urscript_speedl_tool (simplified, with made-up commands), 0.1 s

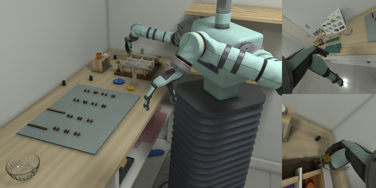R -71 739 1982, 0 100 0, -43 0 90, 25, tips 12 21 104, 20 58 105, 6 59 106. L 69 466 806, 0 100 0, 91 0 42, 81, tips 13 10 103, 18 -89 104, 3 -90 105. Base. Camera 828, 1 48 88, 100 -2 0

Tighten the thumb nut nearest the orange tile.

right: speedl(in_tool([0.001, 0.002, 0.003, 0.01, 0.01, 0.92]), a=5)
right: rq_move(193)
right: set_thumb([0.011, 0.011, -0.010])
right: set_index([0.000, 0.000, 0.000])
right: set_middle([-0.002, 0.011, -0.006])
left: speedl(in_tool([0.002, 0.003, -0.002, 0.00, 0.00, 0.00]), a=5)
left: rq_move(0)
left: set_thumb([0.000, 0.000, 0.000])
left: set_index([0.000, 0.000, 0.000])
left: set_middle([0.000, 0.000, 0.000])
set_base([0.000, 0.000, 0.00])
